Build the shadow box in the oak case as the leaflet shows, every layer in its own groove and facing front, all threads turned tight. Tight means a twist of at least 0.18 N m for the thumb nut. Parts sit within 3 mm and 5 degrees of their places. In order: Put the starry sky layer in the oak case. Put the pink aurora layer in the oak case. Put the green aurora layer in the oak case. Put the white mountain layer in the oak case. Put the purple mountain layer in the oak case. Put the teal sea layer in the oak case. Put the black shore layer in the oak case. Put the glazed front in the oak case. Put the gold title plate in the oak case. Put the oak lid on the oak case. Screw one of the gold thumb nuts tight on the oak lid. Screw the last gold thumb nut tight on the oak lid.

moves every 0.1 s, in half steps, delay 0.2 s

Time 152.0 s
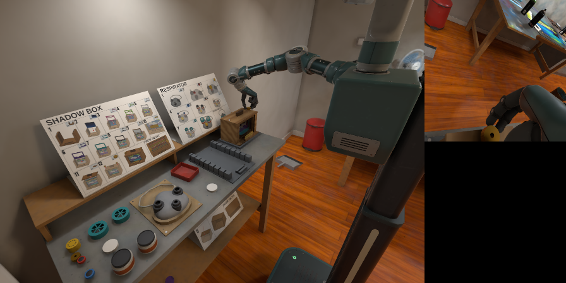C530 R552610543500600500594500535023t517528624i524565625m506566625r490542556l478542551e602537504

R501498496500382502500e606500520
R501498496502384501500
R501498498502384501500i500499499
R499498496502382501500e610528502
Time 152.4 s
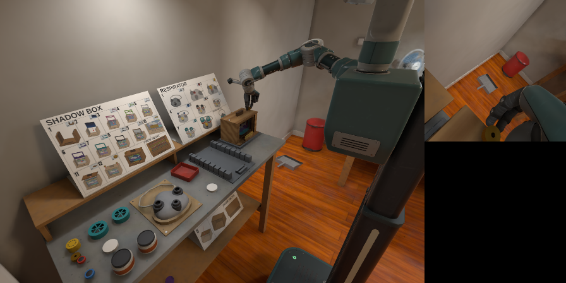C530 R552610542500600499537501593022t516528624i524565625m506566625r490542556l478542551e620532508

R501498496502384501500t499500501i499500500m501498500r500498510l501497509
R501498498502398501500t499501500
R501498498500412502500t500508498i499496499m500495498r500499505l500499505
R500498498500432502500t501514496i499492498m500493497r500501498l500501498
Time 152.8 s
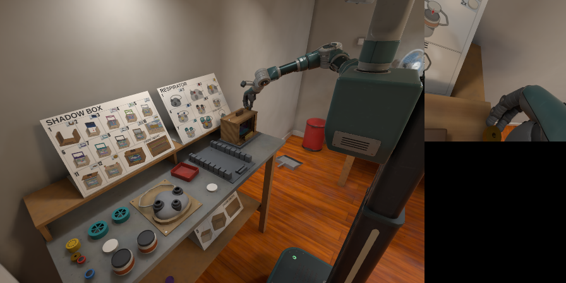C530 R552610542501600500457501590022t516528624i524565625m506566625r490541558l479540553e642536508

R500498498499486502500t501514496m500492497r500500497e512520499
R500498498498544500500t501514496m500492497r500500497l501501498e491524504
R500498498498582500500r500500497l501501498
R500498500500602500500i499494499l500501498
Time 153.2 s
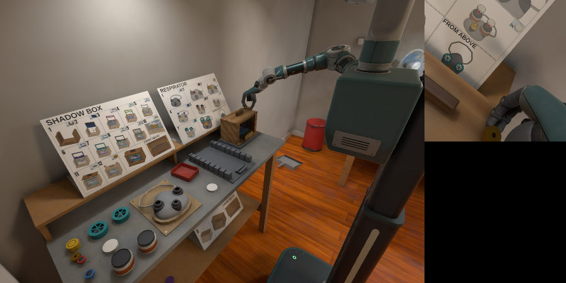C530 R552610542500600500423500564019t516531623i523564625m506565625r490541562l479540556e649539508

R500498500500614500500t501511497i499495499r499500497l500500498e414488509
R500498500500618500500t501513496i499494498l500500498
R502498500500620498500t501514496r500501498l500501498
R504498499500620498500r500501498l500501498
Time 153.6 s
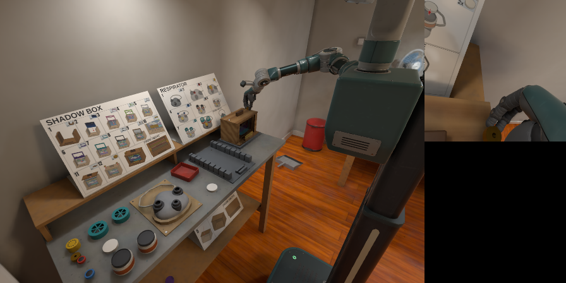C530 R551610542499600499478501598018t515531624i523563625m506565625r490541559l479541554e638540509

R503498497498620499500i499495499
R503498497498618499500t501513496r500501499
R503498497498618499500
R505498495497618497500t500514495r500502499e402516470
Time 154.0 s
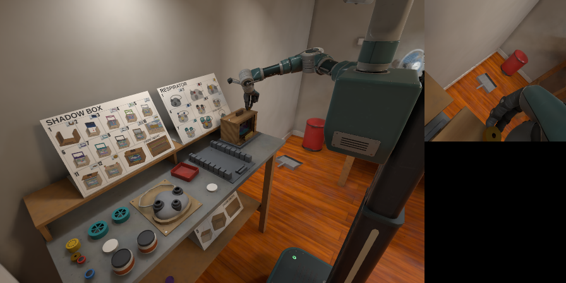C530 R551610543499600500558501582018t515531624i523563625m506565625r490541557l478542551e617541508

R505498495498614499500t500509497i500497499m500495498r500501500e408512467
R503496495500604498500t500503500i500499500m500499500r500499500
R505500495500596498500t499500500i500501500m500501500e421532462
R502498493500546500500t500499500i500502500m500502500
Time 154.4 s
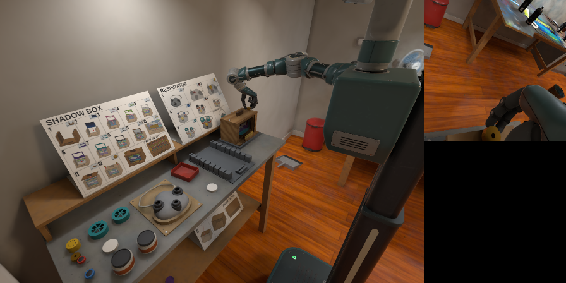C530 R552610543500600499599500513019t516530624i524563625m506564625r490543556l478542551e599544503

R499496496502476501500e500478502
R501496496502424501500
R501496496502400501500t500501500
R499498496502388500500m500499500
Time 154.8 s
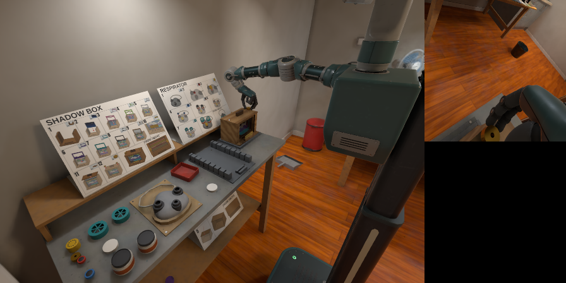C530 R551610543500600500598500481023t516528624i524565625m507566625r490541556l478542551e592545500

R499498496502384500500
R499498496502382500500
R501498496500382502500i499499500
R501498496500382500500e603498518
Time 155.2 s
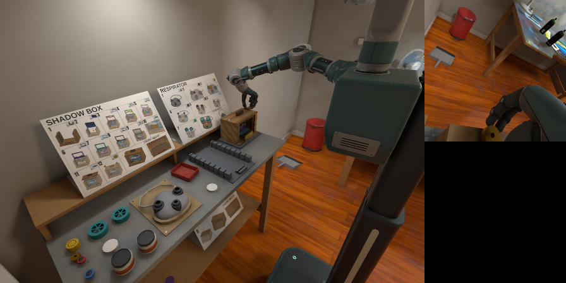C530 R552610543500600500584500554022t516528624i524565625m507566625r490541556l478542551e606535505

R501498496502384500500
R499498496502384501500
R499498496500382502500
R501500496502390501500e596530497
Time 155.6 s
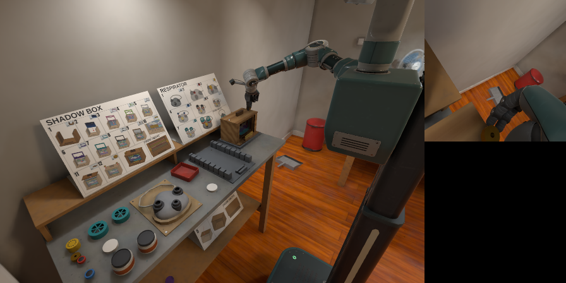C530 R552610542501600499517501598022t516528624i523565625m507566625r490541556l478542551e626533508

R501498498502428501500
hold
Ri500499499
hold
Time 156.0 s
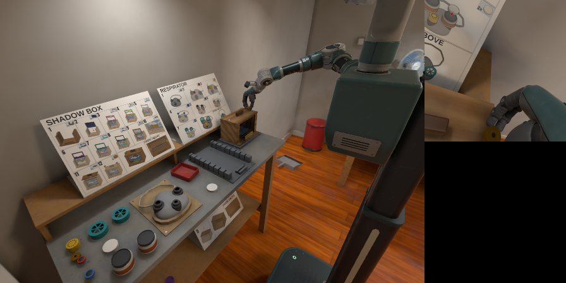C530 R552610542501600500448500586022t516528624i523565625m507566625r490541556l478542551e644537508

hold
hold
hold
R500500500
Rt501501499
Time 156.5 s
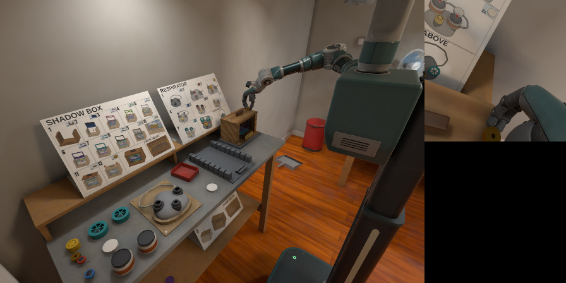C530 R552610542500600500447500585022t515528624i523564624m507566625r490541556l478542551e644537508

Ri500500501
hold
hold
R499498496500468500500t499498500r500499510l501497508
R501498496500438500500t499503500i500498500m500498500r500499509
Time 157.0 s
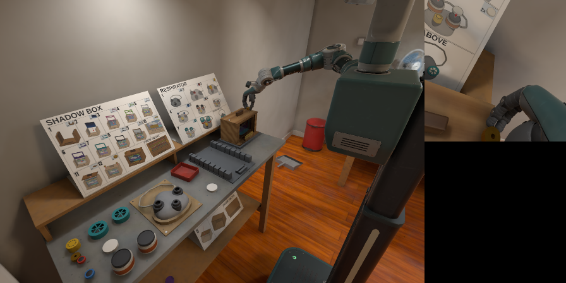C530 R552610542500600500447500585023t516527624i523565625m507566625r490541556l478542551e644537508

R503498497500434502500t500509499i500496499m500495499r500500505l500499504
R503498497500484502500t501516496i499493497m499493497r500500497l500501498e512518499
R501498496500542500500i499493497r500500497e491520504
R500498498500580500500t500515496i499491498m500492497r500500497l501501498
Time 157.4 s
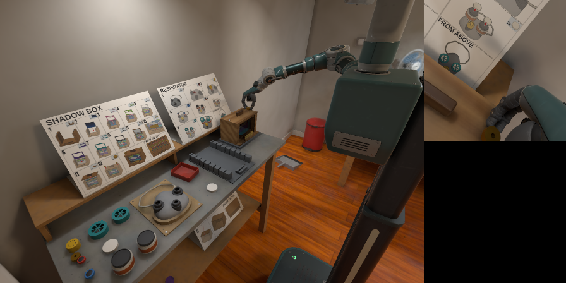C530 R552610542500600499421501562020t516529624i523564625m507564625r490541564l479539558e648539508

R500498498500600500500i499491498r500500497l501501498
R500498498500612500500l500501498
R500498498500618500500r499501497l500500498
R500498498500620500500t502513496i499493498m499493498l500500498e389494500
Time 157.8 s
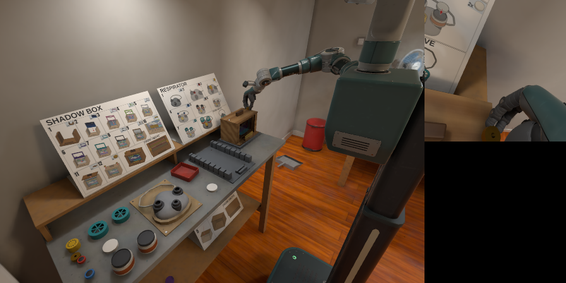C530 R552610542500600499468501595018t515530624i524563625m507564625r491540560l479540554e643541509

R501498498498620499500i499494498m499494498l500501498
R501498498498620499500t502512496r500501498
R501498498498618499500t502511497i499495498m500495498l500501499
R501498498498618499500r500501499
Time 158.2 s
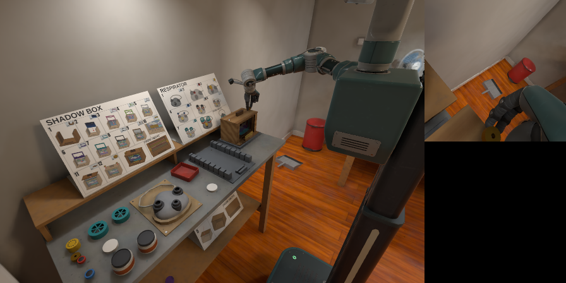C530 R552610543499600500549501587018t515530624i524562625m506563625r490541557l478541552e623540509

R503498497498618499500t503513497r500501499e398514471
R501498498500614498500t502508498i499497499m500496499r500501500
R501496498500602498500t500502499i500499500m500499500r500499500
R503500497498590499500t500499500i500501500m500501500r500499500e423532463
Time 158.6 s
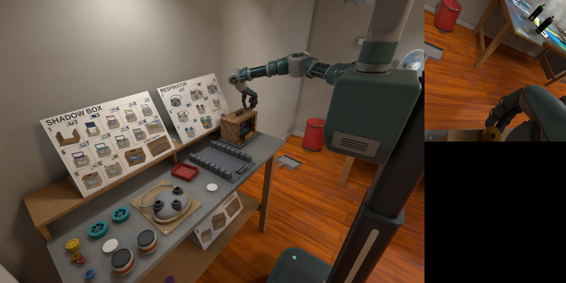C530 R552610543500600499597500523018t515529624i524562625m506563625r490543556l478542551e603544505

R501498496500554500500t500498500i500501500
R499496496502492501500m500501500
R501498496502440501500e532450513
R501498496502410501500t500501500
